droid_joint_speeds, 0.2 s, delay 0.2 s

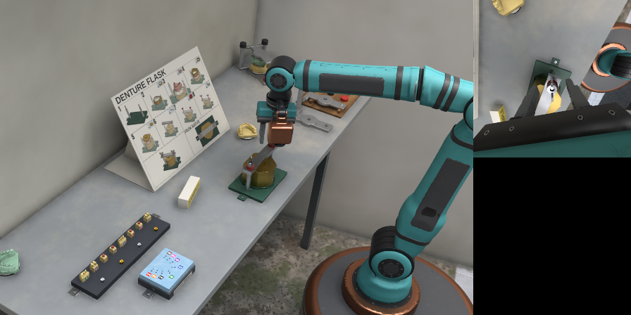R joints -31 -15 113 0 82 -109, 438 224 119, 0 0 -100, -65 -76 0, 53. Camera -508 1388 1142, 55 -59 -59, -69 -72 8

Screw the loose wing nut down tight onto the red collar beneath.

[0.00, 0.00, 0.00, 0.00, 0.00, 0.00, 0.94]
